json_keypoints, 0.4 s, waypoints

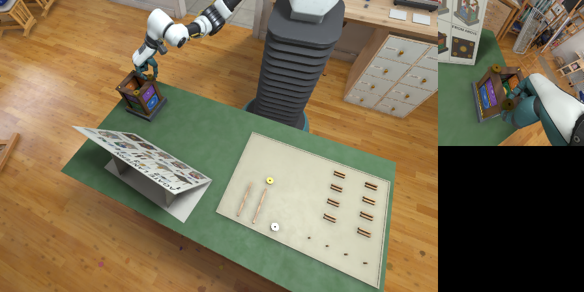R 503 -562 174, -2 -1 -100, 61 -79 0, 16, tips 17 26 125, 15 68 126, 7 45 69, -10 42 62, -21 40 56. Base. Camera 1047 -35 823, -43 -19 -88, -33 94 -4
{"arm": {"points": [504.7, -560.6, 294.2, 491.9, -547.4, 174.3, 513.5, -575.7, 174.1], "thumb": [16.8, 25.8, 124.8], "index": [15.3, 67.8, 125.7], "middle": [6.8, 45.2, 69.3], "ring": [-10.0, 41.8, 61.8], "little": [-21.2, 40.4, 56.3]}, "base": [0.0, 0.0, 0.000]}

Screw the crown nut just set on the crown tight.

{"arm": {"points": [504.9, -560.8, 293.9, 495.4, -552.0, 174.0, 510.2, -571.5, 173.9], "thumb": [-0.7, 34.0, 125.0], "index": [31.0, 59.4, 125.9], "middle": [6.8, 45.1, 68.5], "ring": [-10.1, 41.8, 61.7], "little": [-20.8, 40.5, 56.5]}, "base": [0.0, 0.0, -0.001]}
